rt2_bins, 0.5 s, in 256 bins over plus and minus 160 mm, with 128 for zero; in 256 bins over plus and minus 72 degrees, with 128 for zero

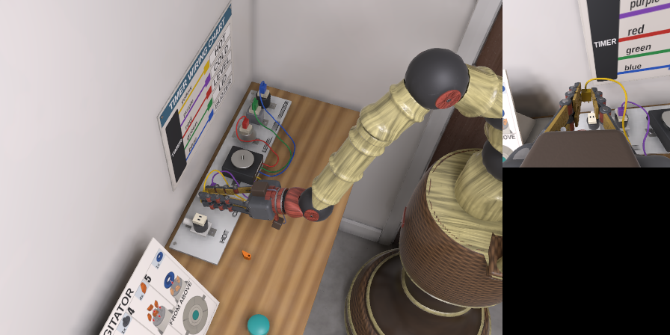R 715 224 203, 95 -2 -30, -6 -99 -14, 21. Camera 416 908 1385, 15 -55 -82, -96 -27 0

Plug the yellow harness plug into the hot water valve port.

0 142 130 76 117 125 125 255
